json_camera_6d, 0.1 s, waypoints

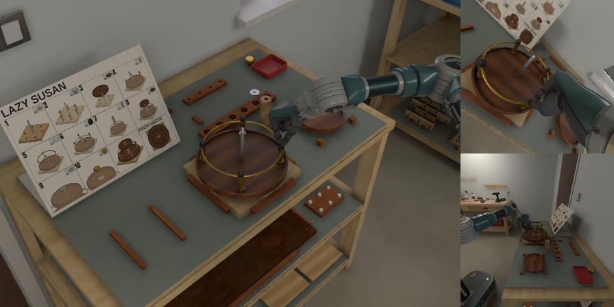R 133 -35 1348, 0 71 71, -77 -45 45, 0, tips 13 40 124, 17 50 125, 6 44 70, -10 41 62, -21 40 56. Base. Camera 1066, 0 -71 -70
{"arm": {"position": [0.133, -0.035, 1.348], "rotation": [-0.642, 0.540, -0.545, -0.767, -0.454, 0.454], "gripper": 0.000, "thumb": [0.013, 0.040, 0.124], "index": [0.017, 0.050, 0.125], "middle": [0.006, 0.044, 0.070], "ring": [-0.010, 0.041, 0.062], "little": [-0.021, 0.040, 0.056]}, "base": [0.000, 0.000, 0.000]}

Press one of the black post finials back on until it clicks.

{"arm": {"position": [0.133, -0.040, 1.345], "rotation": [-0.642, 0.539, -0.545, -0.766, -0.456, 0.452], "gripper": 0.000, "thumb": [0.015, 0.035, 0.124], "index": [0.016, 0.059, 0.125], "middle": [0.006, 0.043, 0.074], "ring": [-0.010, 0.041, 0.064], "little": [-0.021, 0.040, 0.058]}, "base": [0.000, 0.000, 0.000]}
